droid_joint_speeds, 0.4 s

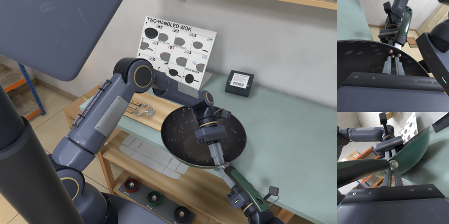R joints 65 69 34 116 61 49 37, 423 -128 55, 48 87 11, 76 -35 -54, 7. L joints -15 67 0 68 33 78 77, 445 -101 69, -57 -62 -54, -82 45 35, 10. Torso joints 528. Base. Camera -70 -199 746, 64 38 -67, 51 -86 0

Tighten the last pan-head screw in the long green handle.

[-0.02, 0.01, 0.02, 0.00, 0.02, -0.02, -0.01, 0.96, -0.02, 0.01, 0.01, 0.01, 0.01, -0.03, 0.00, 0.91, 0.000, 0.000, 0.000, 0.000]
